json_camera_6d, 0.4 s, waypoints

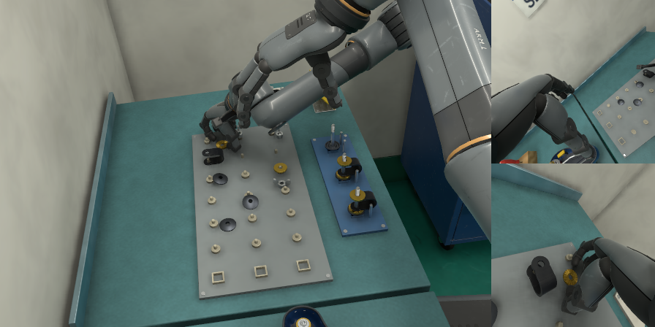R -53 -48 1193, 8 75 66, -63 -48 62, 23, tips 17 19 108, 26 73 110, 6 44 74, -13 41 66. L 59 -81 664, 9 74 66, 100 -6 -7, 96, tips 17 13 122, 29 -106 123, 6 -107 125, -18 -107 121. Camera 753, -8 -74 -66
{"right": {"position": [-0.053, -0.048, 1.193], "rotation": [-0.775, 0.463, -0.431, -0.627, -0.476, 0.617], "gripper": 0.023, "thumb": [0.017, 0.019, 0.108], "index": [0.026, 0.073, 0.110], "middle": [0.006, 0.044, 0.074], "ring": [-0.013, 0.041, 0.066]}, "left": {"position": [0.059, -0.081, 0.664], "rotation": [0.012, -0.666, 0.745, 0.996, -0.055, -0.066], "gripper": 0.096, "thumb": [0.017, 0.013, 0.122], "index": [0.029, -0.106, 0.123], "middle": [0.006, -0.107, 0.125], "ring": [-0.018, -0.107, 0.121]}}

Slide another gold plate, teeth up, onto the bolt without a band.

{"right": {"position": [-0.052, -0.046, 1.195], "rotation": [-0.775, 0.461, -0.433, -0.628, -0.476, 0.616], "gripper": 0.019, "thumb": [0.018, 0.022, 0.108], "index": [0.026, 0.070, 0.109], "middle": [0.006, 0.044, 0.074], "ring": [-0.013, 0.040, 0.067]}, "left": {"position": [0.059, -0.082, 0.665], "rotation": [0.012, -0.666, 0.745, 0.996, -0.055, -0.066], "gripper": 0.096, "thumb": [0.017, 0.013, 0.122], "index": [0.029, -0.106, 0.123], "middle": [0.006, -0.107, 0.125], "ring": [-0.018, -0.107, 0.121]}}
